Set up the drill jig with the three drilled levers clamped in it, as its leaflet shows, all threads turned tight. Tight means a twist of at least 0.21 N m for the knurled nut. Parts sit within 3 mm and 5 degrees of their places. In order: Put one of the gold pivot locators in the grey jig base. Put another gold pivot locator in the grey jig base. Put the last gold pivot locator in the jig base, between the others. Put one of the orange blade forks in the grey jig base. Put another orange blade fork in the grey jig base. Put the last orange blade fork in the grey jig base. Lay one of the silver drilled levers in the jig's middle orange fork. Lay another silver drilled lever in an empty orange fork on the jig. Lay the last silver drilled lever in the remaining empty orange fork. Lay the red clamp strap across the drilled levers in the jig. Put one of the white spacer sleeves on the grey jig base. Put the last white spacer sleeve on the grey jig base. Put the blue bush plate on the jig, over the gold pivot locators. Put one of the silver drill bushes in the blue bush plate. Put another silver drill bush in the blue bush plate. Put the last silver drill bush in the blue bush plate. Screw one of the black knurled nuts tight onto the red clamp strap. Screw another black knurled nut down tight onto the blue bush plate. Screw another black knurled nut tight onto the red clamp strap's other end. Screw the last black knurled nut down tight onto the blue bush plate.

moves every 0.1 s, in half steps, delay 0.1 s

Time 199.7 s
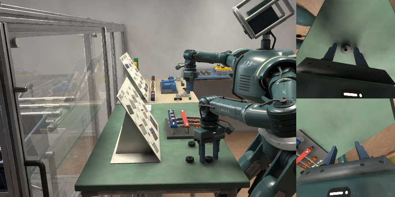C514 R560595651501600500544500590057e626552685 L553624488500600500412500452051e589562422

L500500500500500500460
L500500500500500500467
hold
L500494500500494500500
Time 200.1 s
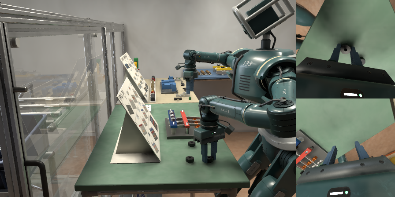C514 R560595651501600500544500590057e626552685 L553624488500600500412500452030e589562422

L500484500500486500500
L498472507500480500500
L495460518500478500500
L492452538500478500500e457492519
